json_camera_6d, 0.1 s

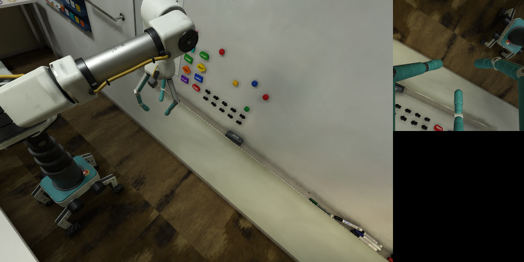R -128 -83 658, -19 58 79, -78 -58 24, 60, tips 0 -36 199, 31 18 200, -31 18 199. Base. Camera 1819, 19 -58 -79
{"arm": {"position": [-0.128, -0.083, 0.658], "rotation": [-0.601, 0.571, -0.559, -0.776, -0.584, 0.238], "gripper": 0.060, "thumb": [0.000, -0.036, 0.199], "index": [0.031, 0.018, 0.200], "middle": [-0.031, 0.018, 0.199]}, "base": [0.000, 0.000, 0.000]}

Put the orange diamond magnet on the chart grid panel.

{"arm": {"position": [-0.133, -0.067, 0.681], "rotation": [-0.599, 0.566, -0.566, -0.777, -0.582, 0.240], "gripper": 0.060, "thumb": [0.000, -0.037, 0.199], "index": [0.032, 0.018, 0.199], "middle": [-0.031, 0.018, 0.199]}, "base": [0.000, 0.000, 0.000]}
